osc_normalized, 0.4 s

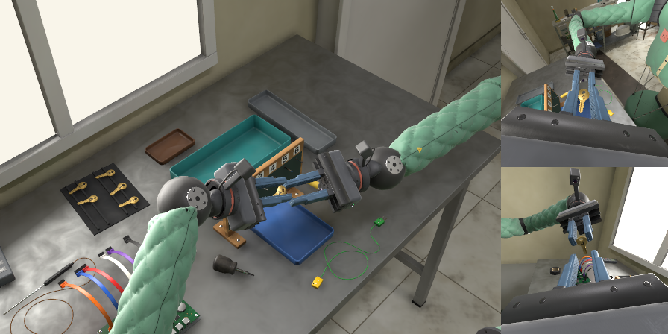R 525 290 255, -1 99 11, 92 -4 38, 26. L 512 322 289, 12 -91 -39, -89 8 -45, 21. Base. Camera -135 668 1093, 64 -28 -71, -41 -91 -1

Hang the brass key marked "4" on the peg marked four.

[-0.006, 0.095, 0.007, 0.012, -0.004, 0.014, 0.53, 0.000, -0.004, 0.001, 0.000, 0.000, 0.000, 1.00, 0.000, 0.000, 0.000]
